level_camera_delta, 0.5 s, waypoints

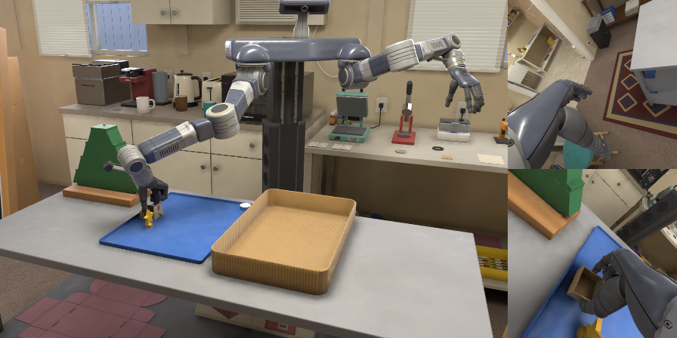R -336 595 1362, 0 100 0, 29 0 96, 31, tips 15 14 124, 15 77 125, 6 43 67, -10 40 60, -21 40 54. L 735 293 1588, 0 100 0, -32 0 95, 96, tips 15 12 123, 21 -106 124, 4 -106 125, -13 -107 122, -28 -104 102. Base. Camera 629, 0 32 95, 100 0 0

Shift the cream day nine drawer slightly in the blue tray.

R502495505500479501485t502522496i502479496m500501496r500502496l500502497 L500500500 B500500500
